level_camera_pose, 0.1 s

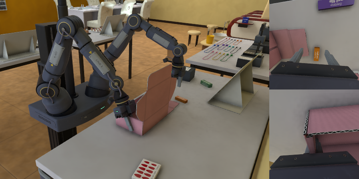R 7 607 880, 36 90 -26, 59 0 80, 9. L 257 546 1230, -2 100 -1, 73 2 68, 76. Base. Camera 1409, 1 42 91, 100 -3 0
R502652470536590474559500580009 L564637558498600499573502568076 B500500500

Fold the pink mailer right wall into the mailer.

R502652470536589473559500581000 L566646561500600500564500577076
